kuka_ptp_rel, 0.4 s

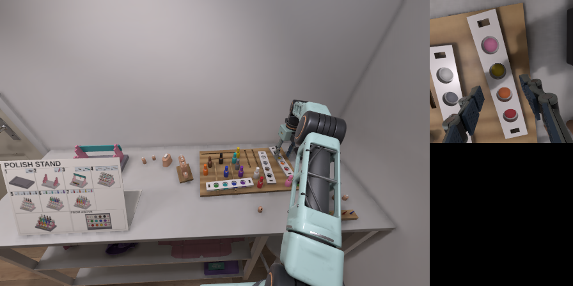R joints 25 67 6 47 -6 67 -28, 658 -256 66, 0 0 -100, 15 -99 0, 59. Torso joints 417. Base. Head -2 40. Camera 5 132 713, 76 -3 -65, -3 -100 0

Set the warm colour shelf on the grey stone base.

PTP_REL {A1 0.01, A2 1.61, A3 -0.12, A4 0.56, A5 -0.06, A6 -2.19, A7 0.02}
